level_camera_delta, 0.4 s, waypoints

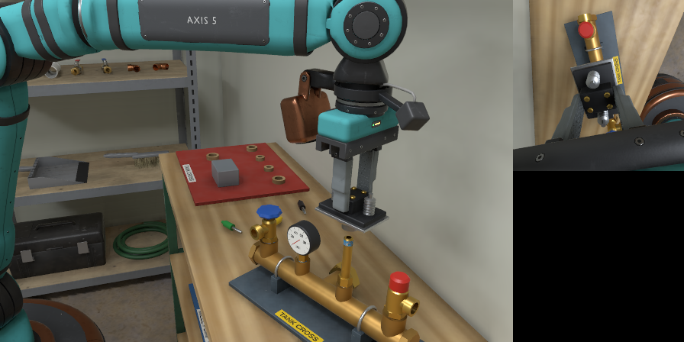R 130 262 538, 0 100 0, -75 0 -66, 40. Camera 494, 0 39 92, 100 0 0

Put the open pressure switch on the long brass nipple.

R500500502500500500489
